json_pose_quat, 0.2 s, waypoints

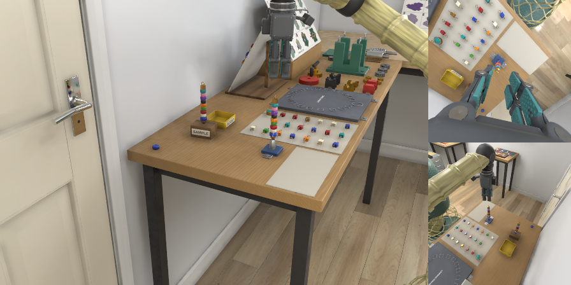R 644 -181 248, 0 0 -100, 0 100 0, 34. Base. Camera 740 942 569, 6 -90 -43, -100 -6 -1
{"arm": {"position": [0.644, -0.181, 0.248], "rotation": [0.000, 0.000, 1.000, 0.001], "gripper": 0.034}, "base": [0.000, 0.000, 0.000]}

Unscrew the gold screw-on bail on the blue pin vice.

{"arm": {"position": [0.646, -0.185, 0.214], "rotation": [0.000, 0.000, 1.000, 0.000]}}
